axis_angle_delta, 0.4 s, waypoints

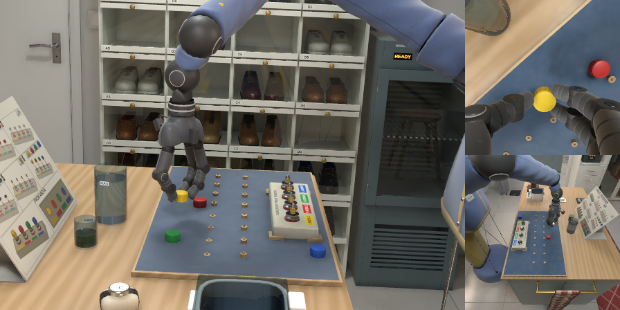R 775 -59 88, 0 0 -100, -65 -76 0, 22, tips 0 -22 176, 15 21 178, -15 22 178. Camera 563 1376 610, 6 -96 -29, -100 -8 4

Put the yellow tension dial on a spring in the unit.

position: -9.0 0.3 3.0; rotation: 0.00 0.02 1.00 33.5; gripper: 0.7; thumb: 0.0 1.8 -0.7; index: 0.0 -1.4 -0.5; middle: 0.0 -1.6 -0.6
